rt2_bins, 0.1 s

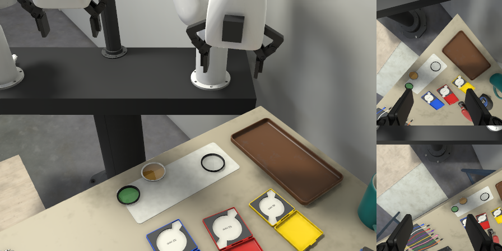R 390 33 287, 0 0 -100, 0 100 0, 89. L 447 340 239, 0 0 -100, 20 98 0, 88. Camera 1047 259 626, -74 0 -67, 0 100 0

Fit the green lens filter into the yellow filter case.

0 128 128 128 128 128 128 0 137 112 121 128 128 116 46
